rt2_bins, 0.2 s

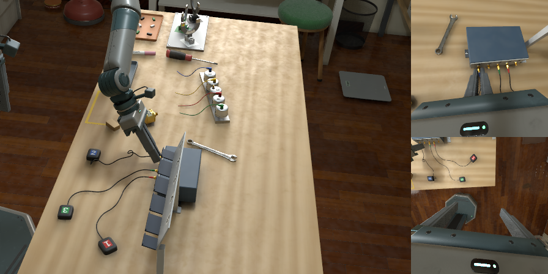R 445 -273 390, 0 0 -100, 0 -100 0, 128. L 680 144 34, 53 -7 -85, 19 -96 19, 7. Camera 1087 -1056 1136, -17 76 -63, 96 27 8

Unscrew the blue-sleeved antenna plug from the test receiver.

0 128 128 128 128 128 128 0 128 129 128 94 121 128 255
